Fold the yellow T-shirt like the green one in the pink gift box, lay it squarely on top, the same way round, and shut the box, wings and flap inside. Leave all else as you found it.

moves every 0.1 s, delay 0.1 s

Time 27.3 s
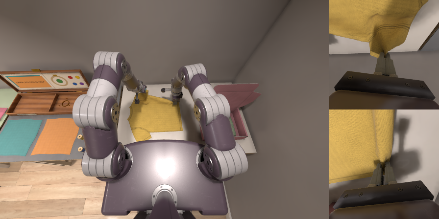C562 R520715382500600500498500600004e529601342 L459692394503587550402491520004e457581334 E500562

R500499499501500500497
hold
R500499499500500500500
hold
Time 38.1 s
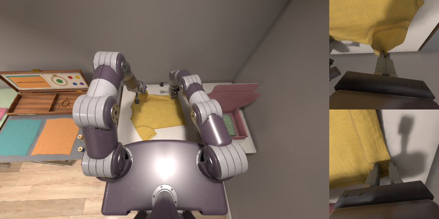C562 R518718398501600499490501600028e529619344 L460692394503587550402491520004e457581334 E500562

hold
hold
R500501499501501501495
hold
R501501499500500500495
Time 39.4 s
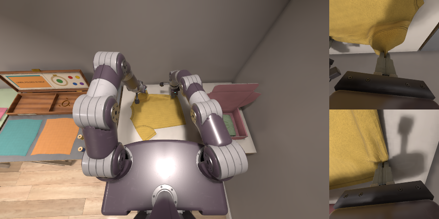C562 R518718398500600500491500600004e530619344 L460692394503587550402491520004e457581334 E500562

hold
hold
R501501498500500500504
hold
hold
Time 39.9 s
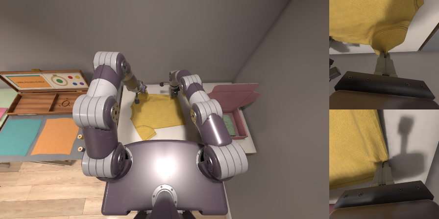C562 R518718398500600500491500600003e530619344 L460692394503587550402491520004e457581334 E500562

hold
hold
R501499498503500501492 L501498497502500500500
R501496497505499501500 L501497494503499499500
R501494496507499502500 L501497492504499499500
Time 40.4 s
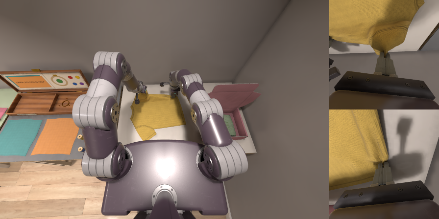C562 R518718398499600503490497599003e530615344 L460692393503585552402492519004e457580333 E500562

R500492496508499502500 L501497491504498499500
R501491496508499502500 L501498490505498498500
R501491495509499502500 L501499489506498498500
R501492494510500502500 L501500488506498498500
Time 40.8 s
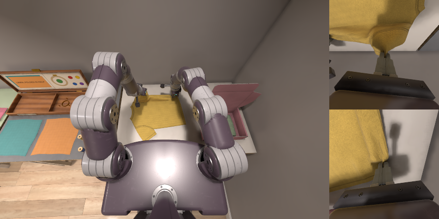C562 R518715396496599516489484598003e530605343 L460692389503581558402493516004e457580332 E500562

R501492493510500502500 L501500488506497498500
R501493493511499503500 L501501488506497497500
R501494492511498503500 L501502487507498497500
R501495491511499502500 L501503487507498497500
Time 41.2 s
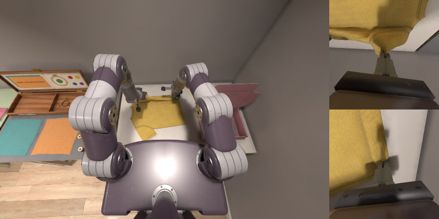C562 R519712394493595531489468594003e530598340 L460692385504576565401496512004e457582331 E500562

R501495491512499502500 L501504486507498497500
R501496490512499503500 L502505486507498497500
R501497490512499503500 L502506487507498497500
R501498490512499503500 L501507488507497497500
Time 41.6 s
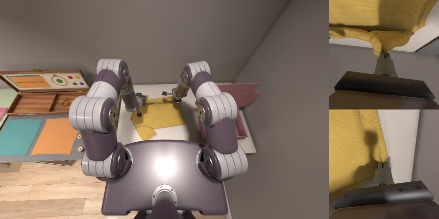C562 R519711390489588547489452587003e531595338 L461695379506568573400499508004e458587331 E500562

R502499490512499502500 L501508488507497497500
R502500490512499502500 L501508488507498496500
R501501490512499503500 L501508489507499496500
R501502492512499503500 L501508490507498497500
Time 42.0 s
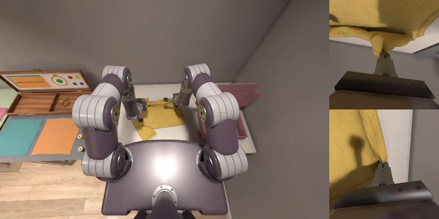C562 R520711386486578561490437577003e531598337 L461698375507561579400504505004e458595332 E500562

R501503492511499502500 L501509491507498497500
R501503493511500502500 L501509492506498497500
R501503494510500502500 L500508493505499497500
R501503495509499502500 L500507494505499497500
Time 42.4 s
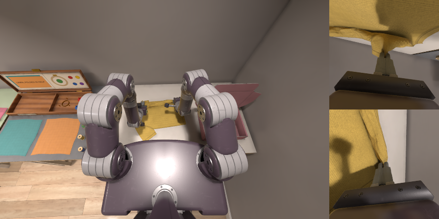C562 R520713384483567572491426567003e531605336 L462703372507553584400508503004e459604332 E500562

R501504495508499501500 L500506494505499497500
R501504496508500501500 L500506495504499497500
R500503497507500501500 L500505496503499498500
R500501498 L500502497502499499500
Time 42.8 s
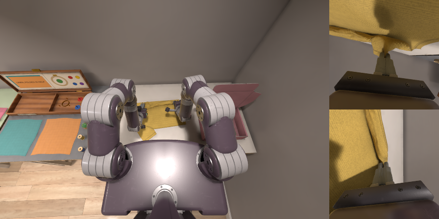C562 R520714382482558579492419558003e531612336 L462705370508548588401512502004e459611332 E500562

hold
hold
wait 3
L500499500
hold
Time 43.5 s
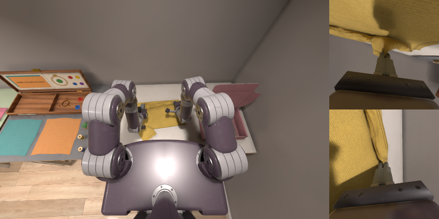C562 R520715382482558580492418557003e531612336 L462706370507547588401512502004e459611332 E500562

hold
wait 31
R501497496498500500517 L501498496497498496521
R501496492495500500500 L501496492494496493500
R501494491494500499500 L500495490492494491500
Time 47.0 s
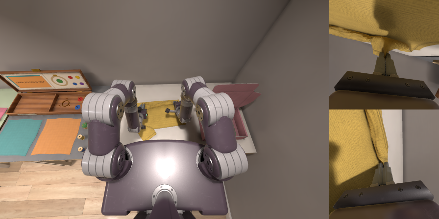C562 R521714381482560578492420559020e531610336 L462705369508550587401516500026e459609332 E500562

R500494491493500499500 L500495491491494490500
R499494493493500499500 L501494493491493490500
R499494494492500499500 L500494494491493491500
R499493494492500499500 L500494495490492491500
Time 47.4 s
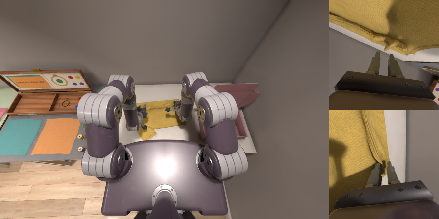C562 R520712378483567572491426567020e530603335 L462703366507559580405528487025e459601331 E500562

R498493495492500499500 L500494496490492490500
R498493496492500498500 L501494497490491490500
R498493497492500498500 L500494499490490491500
R497493499491500498500 L500494501489490491500
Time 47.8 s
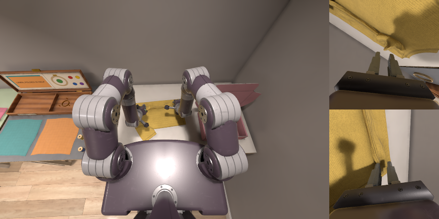C562 R520709376484576563489435575020e530596335 L462701364506570571412538470025e459592331 E500562

R496493500491500499500 L501494502489489491500
R496493501491500499500 L500495503489489491500
R496493502491500498500 L500495504489488492500
R495493503491500498500 L500495506489488492500
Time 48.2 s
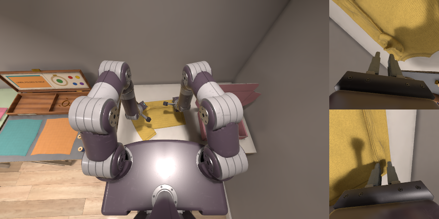C562 R518707377486584553489446583020e529589334 L462699366505580560424543450025e459583330 E500562

R495494503491500498500 L501495507490488492500
R495495504491500498500 L500497508490487493500
R495495506492501498500 L500498508489486494500
R495496507492501497500 L501498510489486494500
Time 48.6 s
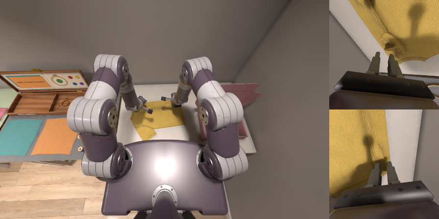C562 R516705379488590541487458590020e528586334 L462698369504588548440541431025e459579330 E500562

R495497507491500497500 L501498510489486494500
R494498508491500498500e496500509 L500500511490486495500e499499502
R495498508492501498500e497501507 L499501512490486495500e499502510
R495500508492501498500e499503502 L500502512490486496500e499504515
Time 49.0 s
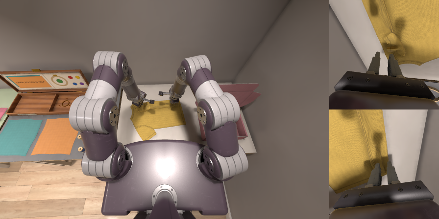C562 R513705382491595529487470594020e526587337 L462699374502594534460532414025e459579332 E500562

R495501508492501497500 L501504512490487496500
R495502508492500497500 L501505512491487497500
R496501509492501498500 L500505512491487498500
R496503508493501498500 L500506511491487499500
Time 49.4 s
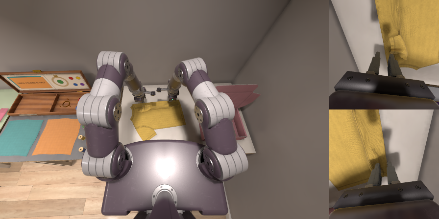C562 R511706386495598517487482598020e525593338 L462701379502598520479520404025e459584338 E500562

R497503508493501498500 L500506512492487499500
R497504509493501498500 L500507512492487499500
R497505509494501498500 L500508511492488499500
R497506508494501498500 L500509510493489499500
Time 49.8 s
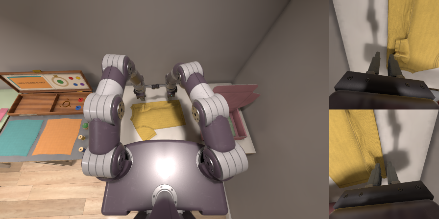C562 R510708390498600506489494599020e524601341 L461705385500600507499507400025e459591341 E500562

R497505506495500498500 L501509510494489500500
R498503502498499499500 L501506506495492501500
hold
R499497499
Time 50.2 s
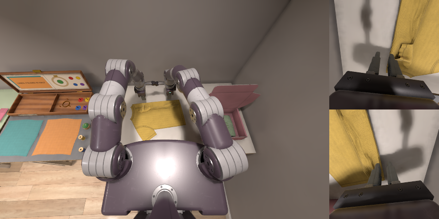C562 R509711392499600497492503600020e524609342 L461708387502600502509502400025e458596343 E500562

hold
R500498500504497499508
R504499499 L501501500
R509500497503496500500 L501503500
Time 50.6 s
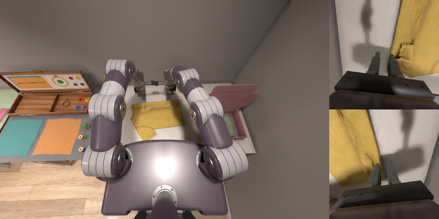C562 R509711392500600497492503600028e525608342 L461708388502600502510502400025e458596343 E500562

R512500496 L500508499
R512501496 L500513498
R511501496 L500515499
R510501496 L500515499
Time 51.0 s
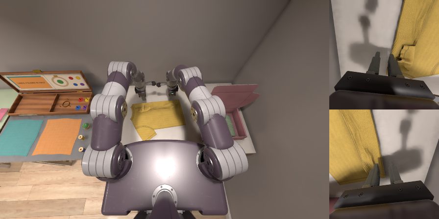C562 R514711391500600499489501599028e527605342 L461712388501600500511500401025e459602344 E500562

R510501497501499500500 L501513497
R509501497 L501509495
R508500497 L501505491
R507500497 L502502487
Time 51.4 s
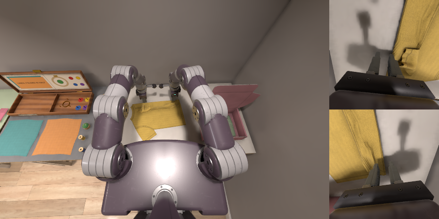C562 R518712389500600500488500599028e529604342 L462717387500600500511500401025e459605344 E500562

R506500497 L502500484
R505500497 L502499483
R504500498 L502499482
R503500498500499500500 L503499481
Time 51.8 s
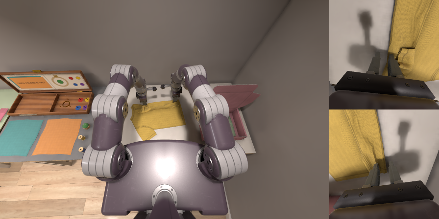C562 R520713389500600500488500599028e530604343 L462718381500600500511500401025e460601343 E500562

L503499480
R501499499 L503498482
L502499488
hold
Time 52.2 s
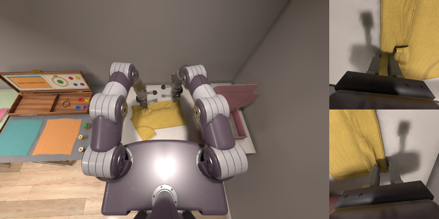C562 R521713389500600500487500599028e530604343 L463718374500600500511500401025e461598342 E500562

hold
hold
hold
hold
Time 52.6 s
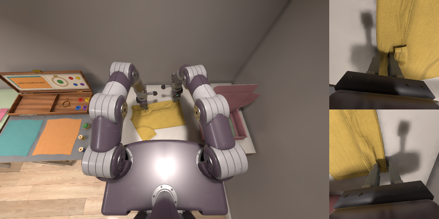C562 R521713389500600500487500599028e530604343 L464718373500600500511500401025e461598342 E500562

L500498499500500500509
L499493500
L498488501
L495485503
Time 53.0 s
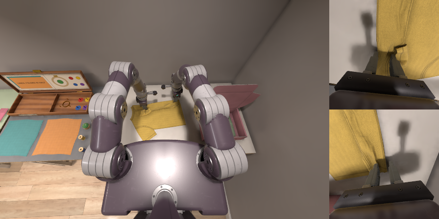C562 R521713389500600500487500599028e530604343 L463715373500600500511500401034e460596342 E500562

L492485504
L488486505
L484490506
L481494506
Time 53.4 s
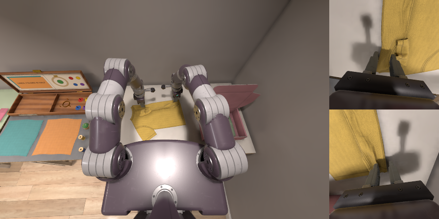C562 R521713389500600500487500599028e530604343 L458710376500600500511500401034e457593341 E500562

L481498505
L482503502
L483505500
L487506497
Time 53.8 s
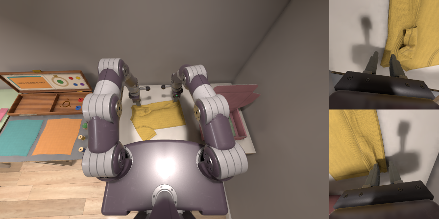C562 R521713389500600500487500599028e531604343 L450711377501600499511499401034e451594342 E500562

L490505496
L495503497
hold
R501499499
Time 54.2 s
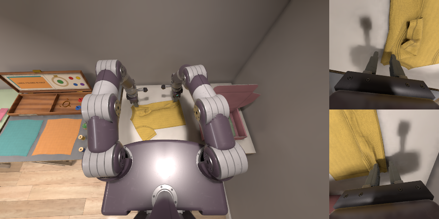C562 R521713389500600500487500599028e530604343 L448713377500600500511499401034e450596342 E500562

hold
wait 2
R500500498 L500500497500500501503
R501502497 L500502495
R501504497 L501504494
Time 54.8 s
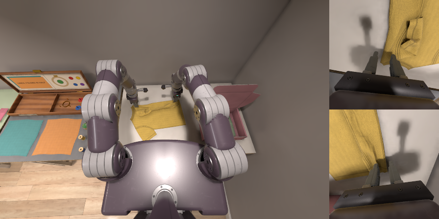C562 R521713388500600500487500599028e531604343 L448713376500600499511500401037e450596342 E500562

R501506498 L501506493
R501508498 L501508494
R501509498 L500510495
R500509498 L500510497
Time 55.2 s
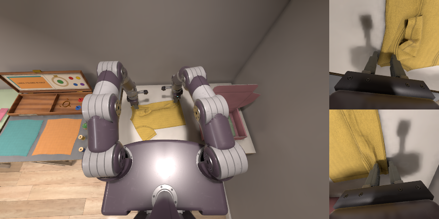C562 R521717388500600500487500599028e531607343 L448717374500600499511499401037e450598342 E500562

R500508498 L500508498
R500504499
R501501499
hold
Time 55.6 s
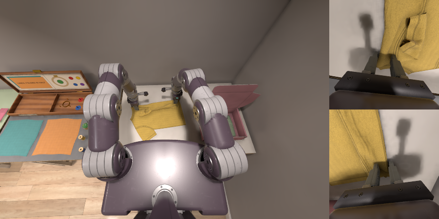C562 R521719388500600500487500599028e530609343 L448719374500600499511499401037e450600343 E500562

hold
hold
R500499499500500500495 L501500499501500500495
hold
R500499499500500500495 L500499499500500500495
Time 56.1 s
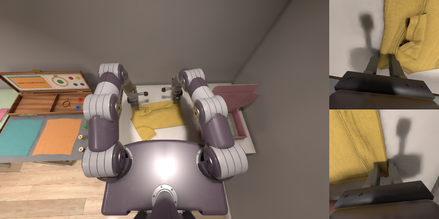C562 R521719388500600500487500599023e530609343 L448720374500600500511500401032e450600343 E500562

R500499499500500500495
L500499500500500500495
R501499499500500500495
L500499499500500500495
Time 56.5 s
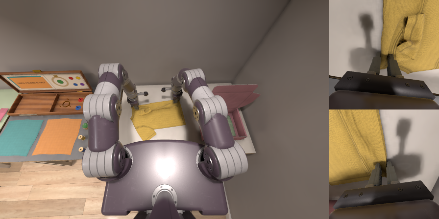C562 R521719388500600500487500599013e530609343 L448719374500600500511500401023e450600343 E500562

R500499499500500500496
L501499499500500500495
R500500499500500500497
L500500500500500500496
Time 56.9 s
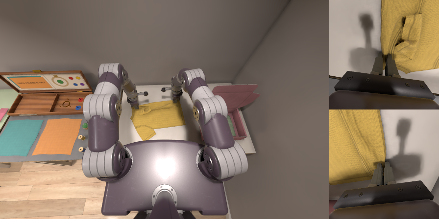C562 R521719388500600499487501599004e530609343 L448719374500600499511500401013e450600343 E500562

R501499499501500500497
L500499499501500500497
hold
R500500499500500500504 L500500499500500500500
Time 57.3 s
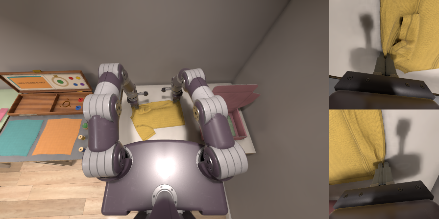C562 R521719388500600500487500599003e530609343 L448719374500600500511500401006e450600343 E500562

hold
L501500499500500500497
L501500499500500500504
hold
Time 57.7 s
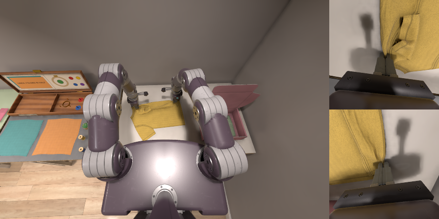C562 R521719388500600500487500599004e530609343 L448719374500600500511500401006e450600343 E500562

hold
hold
hold
L500499499500500500512
hold
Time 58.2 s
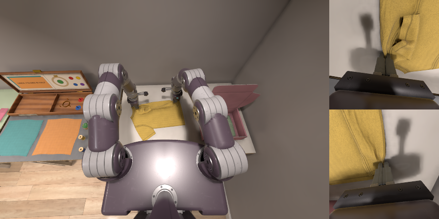C562 R521719388500600500487500599004e530609343 L448719374500600500511500401018e450600343 E500562

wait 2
L500498499
L500495500
L500493500
L501492500
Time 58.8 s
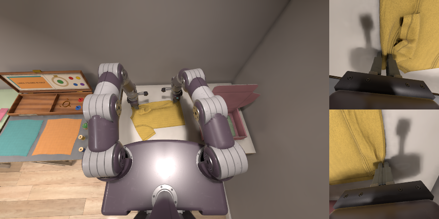C562 R521719388500600500487500599004e530609343 L448718374500600500511500401018e450599342 E500562

L501494499
hold
L500498499
hold
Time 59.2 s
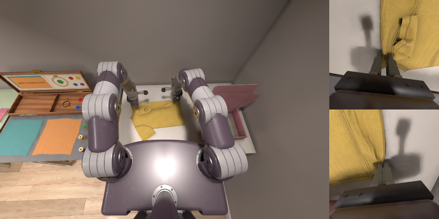C562 R521719388500600500487500599004e530609343 L448716374500600500511500401018e450598342 E500562

hold
L500499499500500500492
hold
L501499499500500500496
hold
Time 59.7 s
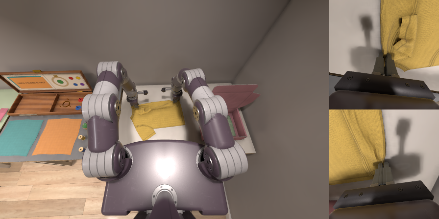C562 R521719388500600500487500599004e530609343 L448716374500600500511500401005e450598342 E500562

L500499499500500500497
hold
hold
hold
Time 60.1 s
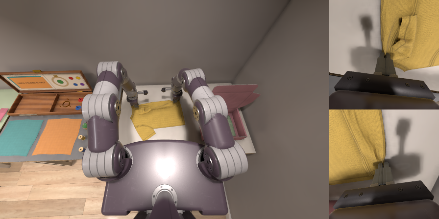C562 R521719388500600500487500599004e530609343 L448716374500600499511499401004e450598342 E500562

hold
R501496499500501500492 L501496502501500500500
R501492499 L500493505
R500488499501501501500 L500490506501501500500
R500486499 L500488507502501500500
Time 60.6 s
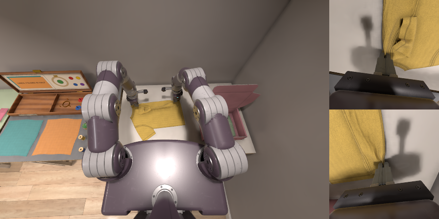C562 R521717388500600501488499599003e531606343 L448714376500600500510500401004e450596342 E500562

R500485499501501500500 L500486508
R500483499502501500500 L499484510502501501500
R500481499502501500500 L499482510
R501480499501501500500 L500481510502501500500
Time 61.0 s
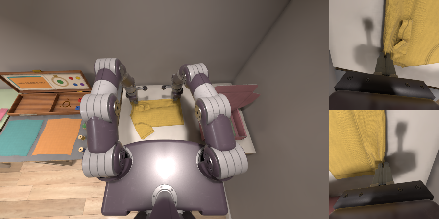C562 R521710388500600504490496599003e531599342 L447708380499600503509503400004e450592341 E500562

R501479498501502501500 L500479510502501500500
R501479497502502501500 L500479508502501500500
R501479496 L500478507502501500500
R500478495502501500500 L499479506502501500500
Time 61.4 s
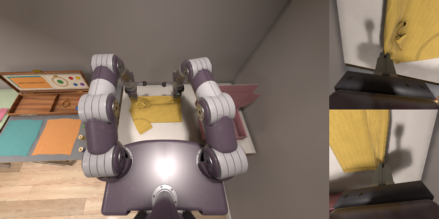C562 R521701387499600506492494599003e531591340 L447699384500600506507506400004e450586340 E500562

R500479494502502500500 L499479504502501500500
R501481493501502501500 L499480501502501500500
R501482491501501501500 L500481498502501501500
R501483490502501501500 L500483495502501501500
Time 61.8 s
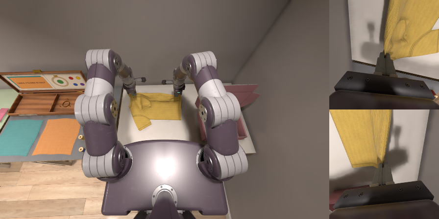C562 R521693384498600509494491599003e532582336 L447691385499600509506509401004e450580337 E500562

R501486488502501500500 L500486492502501500500
R501489486501502500500 L500488489501502500500
R501491485501502501500 L500491486501501500500
R501492485501501501500 L500493483501501500500
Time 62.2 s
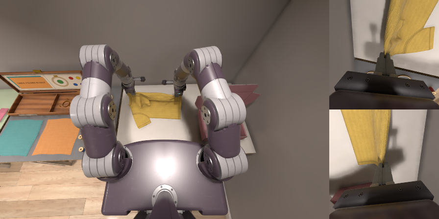C562 R522688379498599511496489599003e532575332 L447686381499599511504511401004e450574333 E500562

R501495484501501501500 L501495482502501500500
R501497484501501500500 L501496482
R501498485501501500500 L501498482501501501500
R501499487 L500500483
